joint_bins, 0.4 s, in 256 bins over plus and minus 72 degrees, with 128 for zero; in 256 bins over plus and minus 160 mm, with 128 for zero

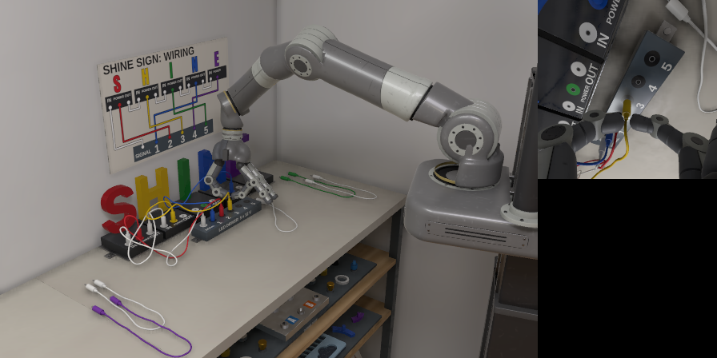R joints 5 65 -29 68 21 75 111, 700 -183 73, -2 21 -98, -99 -10 0, 7, tips 0 -17 158, 30 125 157, 0 13 160, -30 124 157. Torso joints 881. Base. Camera 57 1248 804, 31 -86 -40, -94 -34 -1

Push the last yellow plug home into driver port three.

128 129 128 128 129 127 128 0 128 130 128 128 128 128 128 126 128 128 128 128 128 128 128 128
